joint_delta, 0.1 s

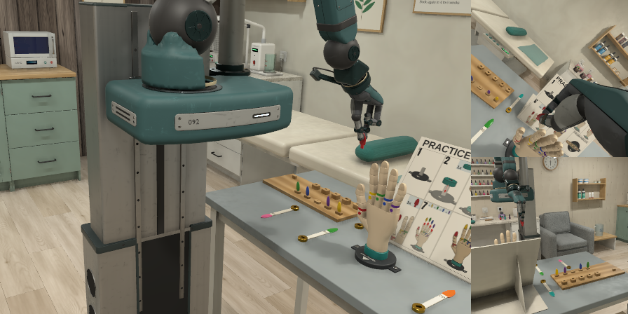R joints -90 32 126 -19 0, 46 502 301, 0 5 -100, 0 100 5, 0, tips 15 37 124, 17 52 126, 6 44 69. Torso joints 870. Base. Camera 798 -372 587, -79 53 -31, 54 84 5

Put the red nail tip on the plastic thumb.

R498500500500501501t500503499i500496499m500500501 B514500500
